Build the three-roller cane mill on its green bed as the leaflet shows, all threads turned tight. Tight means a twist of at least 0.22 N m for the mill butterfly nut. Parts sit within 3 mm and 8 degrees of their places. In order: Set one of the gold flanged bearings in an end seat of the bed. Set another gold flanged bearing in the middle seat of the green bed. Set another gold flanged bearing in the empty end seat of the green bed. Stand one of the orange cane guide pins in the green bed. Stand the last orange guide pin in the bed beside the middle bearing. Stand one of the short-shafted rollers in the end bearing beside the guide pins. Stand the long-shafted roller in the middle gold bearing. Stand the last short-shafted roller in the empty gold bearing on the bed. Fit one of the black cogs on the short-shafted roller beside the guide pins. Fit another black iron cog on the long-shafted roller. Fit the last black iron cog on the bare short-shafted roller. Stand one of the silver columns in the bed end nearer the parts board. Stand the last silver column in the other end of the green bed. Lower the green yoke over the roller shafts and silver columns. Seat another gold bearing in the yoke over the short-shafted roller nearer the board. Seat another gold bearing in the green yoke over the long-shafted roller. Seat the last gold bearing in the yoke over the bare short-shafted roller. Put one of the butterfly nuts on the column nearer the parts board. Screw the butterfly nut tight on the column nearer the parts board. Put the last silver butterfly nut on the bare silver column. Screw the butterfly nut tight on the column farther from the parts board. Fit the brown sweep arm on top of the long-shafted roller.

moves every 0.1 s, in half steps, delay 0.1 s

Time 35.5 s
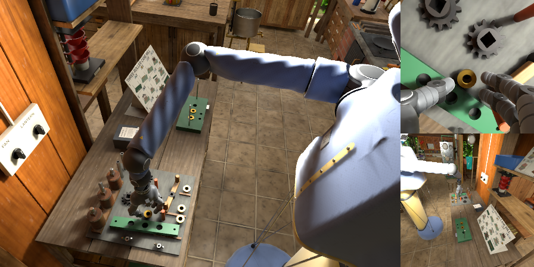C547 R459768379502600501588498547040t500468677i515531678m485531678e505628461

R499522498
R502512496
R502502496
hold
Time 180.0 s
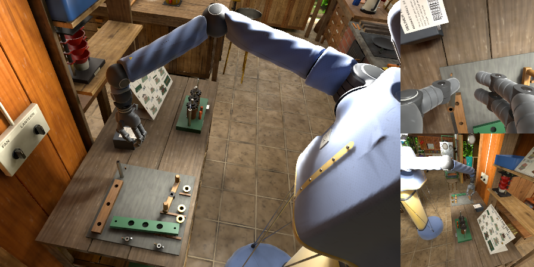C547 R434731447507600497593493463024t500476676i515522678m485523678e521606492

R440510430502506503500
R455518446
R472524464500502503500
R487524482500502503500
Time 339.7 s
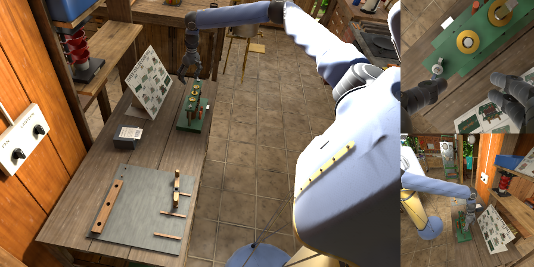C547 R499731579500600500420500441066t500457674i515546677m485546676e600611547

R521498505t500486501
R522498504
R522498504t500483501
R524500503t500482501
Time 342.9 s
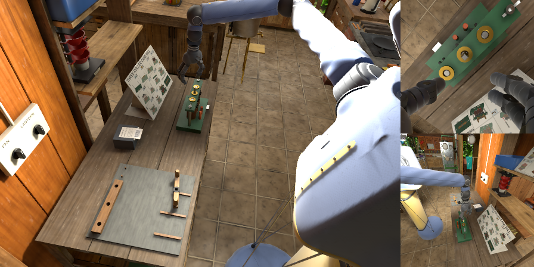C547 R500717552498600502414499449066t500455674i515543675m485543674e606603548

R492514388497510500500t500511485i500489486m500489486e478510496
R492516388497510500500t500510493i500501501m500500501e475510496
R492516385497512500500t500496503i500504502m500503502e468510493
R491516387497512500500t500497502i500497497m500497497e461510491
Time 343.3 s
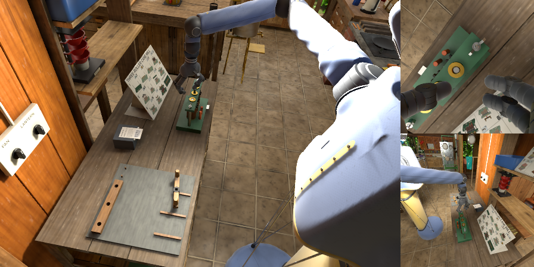C547 R498720532498600501410499455047t500467661i515536665m485536665e603604548

R491514387498510501500t500498496i500496494m500497494e457512488
R491516387498510501500t500504494i500497496m500497496e457512488
R492516388497510500500t500505496i500499499m500499499e450512484
R492514388497510500500t500500499i500499500e450514484
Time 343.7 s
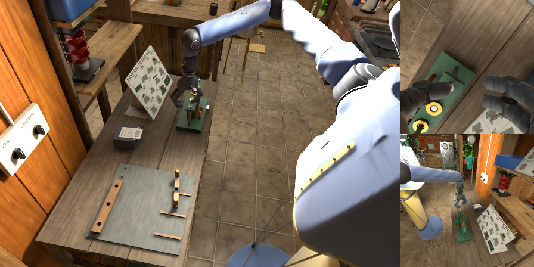C547 R496724507498600501407498463045t500465659i515533660m485533660e594605545

R493514390498510501500t500499502i500498499m500498500e447510481
R492516388498512501500t500504500i500493498m500494499
R492516388497512500500t500502499i500499500m500500501
R492516388497510500500t500501499i500502501
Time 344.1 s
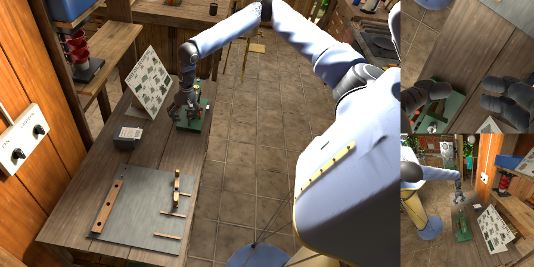C547 R493728483498600501404498471039t500468659i515529659m485529659e581607541

R492514388500510500500i500503501m500503501e429514465
R493516387500510500500m500501500e425510460
R491516387498510501500e428518458
R492516388498510501500e433524457
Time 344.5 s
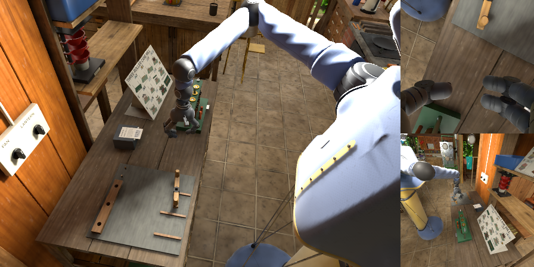C547 R491732459498600501402498479042t500467659i515531660m485531660e565609533

R493516390498510501500e429522452
R491514391497512500500e430520449
R490520389497512500500e430524442
R494534391500510500500e428538440
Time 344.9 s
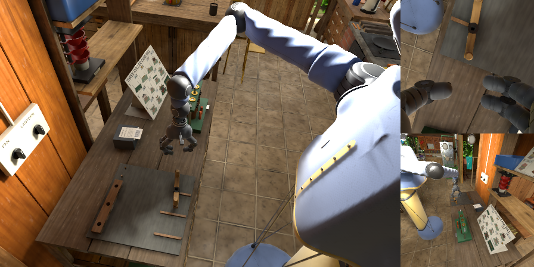C547 R488738432498600500401498489042t500467659i515531660m485531660e544615517

R493538397500510500500e433540437
R491548408498510501500e444546442
R497566426498510501500e457558450
R498562455498508501500e476550470
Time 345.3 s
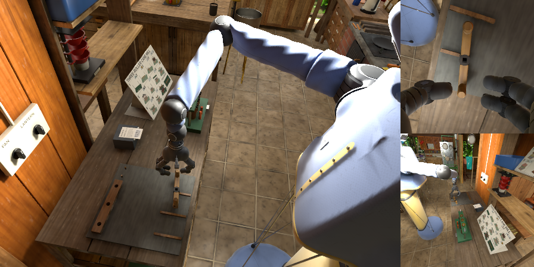C547 R486749413498600500400498497042t500467659i515531660m485531660e530624504

R502556479498506501500
R503542493
R502524499
R503510498
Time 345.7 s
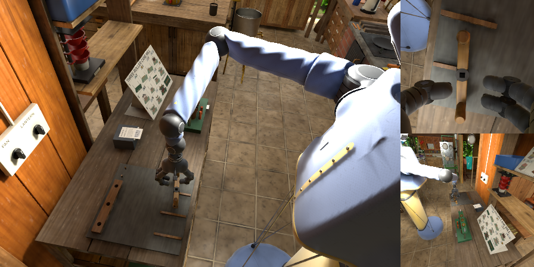C547 R486758411498600500400498499042t500467659i515531660m485531660e529630501

hold
hold
R500498497
hold
hold
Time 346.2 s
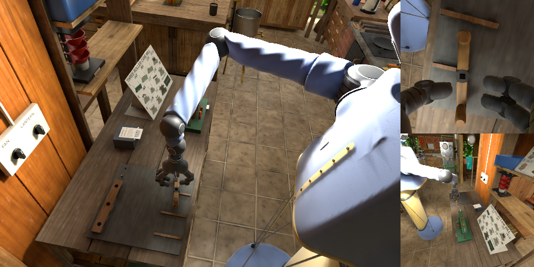C547 R487759410498600500400498499042t500467659i515531660m485531660e529632501

hold
R500498497
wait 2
R510512497
R518528497501498502500
R516542498
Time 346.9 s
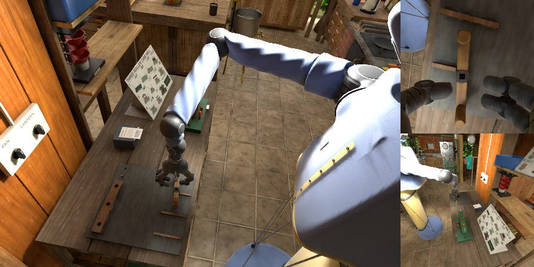C547 R487761411498600500400498499042t500467659i515531660m485531660e529633501

R506548498e501530494
R502548499
R500544497
R503534498500500500500
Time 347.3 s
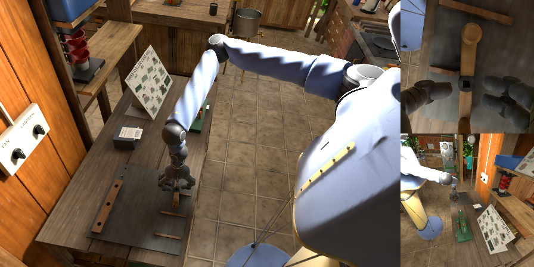C547 R489772411497600500400497498042t500467659i515531660m485531660e529641500

R502520499
R502510499
hold
hold
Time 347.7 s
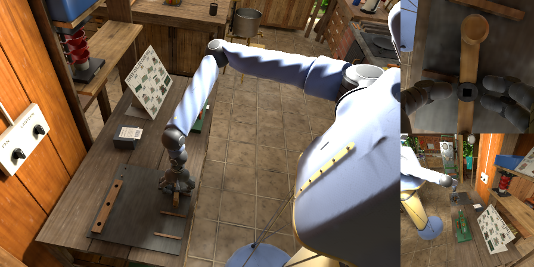C547 R489777411498600500400498498041t500467659i515531660m485531660e529643500

Rt500505500i500496500m500495500
Rt500506500i500495500
Ri500495500m500495500
Rt500503500i500495500m500495500
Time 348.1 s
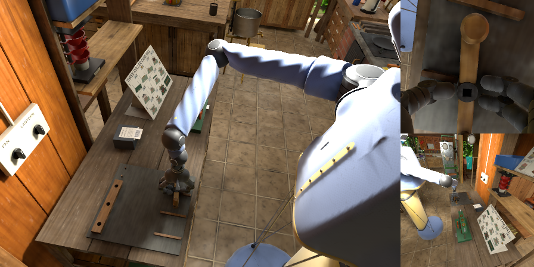C547 R489777411497600500400497498033t500472659i515527660m485527660e529643500

Rt500502500i500495500m500495500
Rt500502500i500495500m500495500
Rt500499500i500495500m500495500
Rt500498500i500495500m500495500
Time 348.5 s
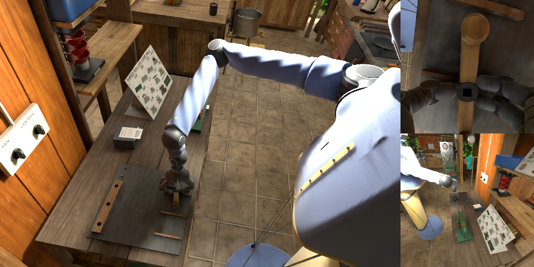C547 R489777411497600500400497498025t500474659i515522660m485522660e529643500

Rt500502499i500499499m500498499
Rt500507497i500497498m500497498
Rt500511495i500495497m500494496
Rt500511495i500493496m500493496
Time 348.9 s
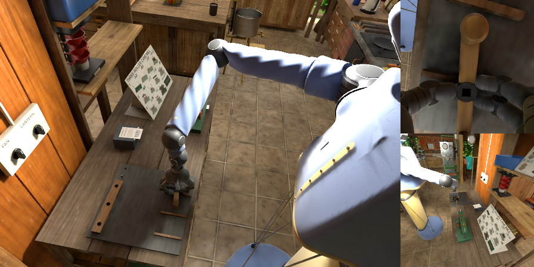C547 R489777411497600500400497498023t500475658i515520660m485520660e529643500

Rt500511496i500491496m500491496
hold
hold
hold
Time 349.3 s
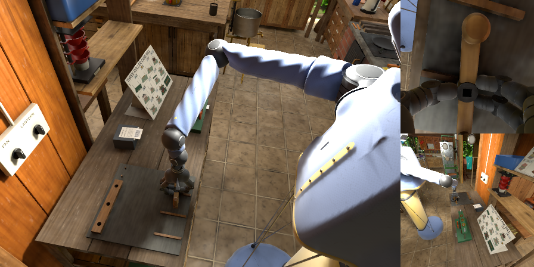C547 R489777411497600500400497498022t500476658i515520659m485520660e529643500

hold
R502496496
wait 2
R500496497
hold
R500494497
R502482499
R502466499
R501442502e503464510
